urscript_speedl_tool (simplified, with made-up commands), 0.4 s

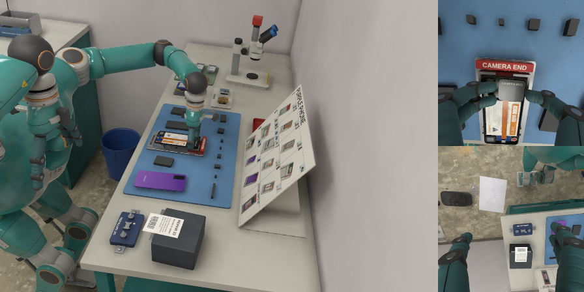R -301 507 579, 0 100 0, 15 0 99, 126, tips 0 -75 146, 12 74 147, -12 74 147. L -27 748 992, -1 100 0, -9 0 -100, 42, tips 0 30 130, 12 -29 130, -12 -29 130. Base. Camera 782, 5 60 79, 100 -9 0

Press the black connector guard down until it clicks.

right: speedl(in_tool([0.000, 0.000, 0.000, 0.00, 0.00, 0.00]), a=5)
right: rq_move(0)
right: set_thumb([0.000, 0.000, 0.000])
right: set_index([0.000, 0.000, 0.000])
right: set_middle([0.000, 0.000, 0.000])
left: speedl(in_tool([0.001, 0.037, -0.010, 0.01, 0.02, 0.04]), a=5)
left: rq_move(171)
left: set_thumb([0.000, 0.000, 0.000])
left: set_index([0.000, 0.000, 0.000])
left: set_middle([0.000, 0.000, 0.000])
set_base([0.000, 0.000, 0.000])
